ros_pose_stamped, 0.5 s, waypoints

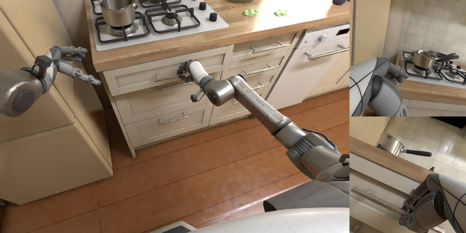R 739 -263 795, 67 28 -69, 72 0 70, 0, tips 17 41 134, 23 58 135, 7 54 133, -11 53 130. L 639 67 999, 31 -72 -62, -95 -24 -19, 104, tips 9 10 133, 25 -112 135, 7 -113 135, -11 -113 131. Camera 128 -25 1358, 57 -19 -80, -32 -95 0
right_pose: {position: {x: 0.7391, y: -0.2627, z: 0.7947}, orientation: {x: 0.611, y: 0.687, z: 0.354, w: 0.172}}
right_gripper: {position: 0.0000}
right_thumb: {thumb_x: 0.0169, thumb_y: 0.0407, thumb_z: 0.1343}
right_index: {index_x: 0.0235, index_y: 0.0576, index_z: 0.1348}
right_middle: {middle_x: 0.0066, middle_y: 0.0542, middle_z: 0.1334}
right_ring: {ring_x: -0.0115, ring_y: 0.0526, ring_z: 0.1300}
left_pose: {position: {x: 0.6388, y: 0.0668, z: 0.9990}, orientation: {x: 0.684, y: -0.583, z: 0.391, w: 0.196}}
left_gripper: {position: 0.1037}
left_thumb: {thumb_x: 0.0088, thumb_y: 0.0099, thumb_z: 0.1331}
left_index: {index_x: 0.0249, index_y: -0.1125, index_z: 0.1348}
left_middle: {middle_x: 0.0065, middle_y: -0.1125, middle_z: 0.1353}
left_ring: {ring_x: -0.0114, ring_y: -0.1132, ring_z: 0.1313}

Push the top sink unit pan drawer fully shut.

right_pose: {position: {x: 0.7786, y: -0.2637, z: 0.8002}, orientation: {x: 0.610, y: 0.686, z: 0.356, w: 0.176}}
right_thumb: {thumb_x: 0.0212, thumb_y: 0.0732, thumb_z: 0.1190}
right_index: {index_x: 0.0220, index_y: 0.0436, index_z: 0.1284}
right_middle: {middle_x: 0.0062, middle_y: 0.0498, middle_z: 0.1305}
right_ring: {ring_x: -0.0113, ring_y: 0.0514, ring_z: 0.1294}
left_pose: {position: {x: 0.6378, y: 0.0670, z: 1.0004}, orientation: {x: 0.684, y: -0.583, z: 0.392, w: 0.196}}
